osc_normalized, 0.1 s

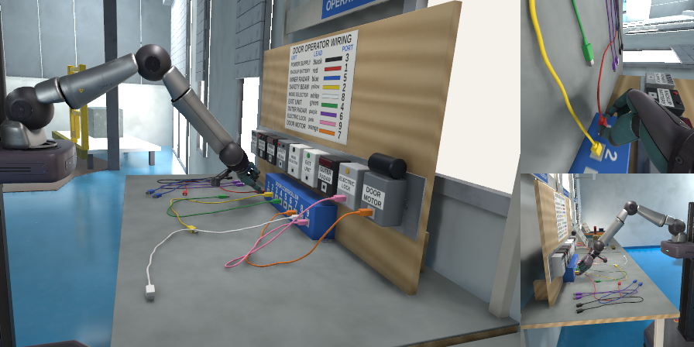R 755 93 48, 73 2 -68, -3 100 0, 3, tips 16 33 124, 16 59 125, 6 45 62, -10 43 56, -22 41 51. Base. Camera 332 -1165 392, 31 93 -21, 95 -31 6

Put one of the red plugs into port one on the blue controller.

[0.000, 0.000, 0.000, 0.000, 0.000, 0.000, 1.00, 0.000, 0.000, 0.000, 0.000, 0.000, 0.000, 0.000, 0.000, 0.000, 0.000, 0.000, 0.000, 0.000, 0.000, 0.000, 0.000, 0.000, 0.000]
